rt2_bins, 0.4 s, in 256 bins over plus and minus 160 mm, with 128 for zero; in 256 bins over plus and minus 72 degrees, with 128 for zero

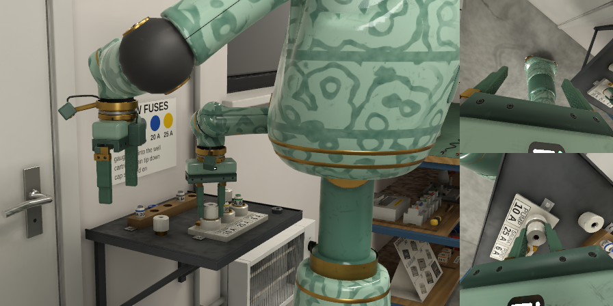R 307 -216 953, 0 0 -100, 91 41 0, 35. L 386 143 1096, 0 0 -100, 0 -100 0, 110. Base. Camera -5 1125 1369, 19 -96 -20, -98 -20 1

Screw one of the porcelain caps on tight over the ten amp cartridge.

0 128 128 128 128 128 81 199 128 128 128 128 128 128 0 128 128 128
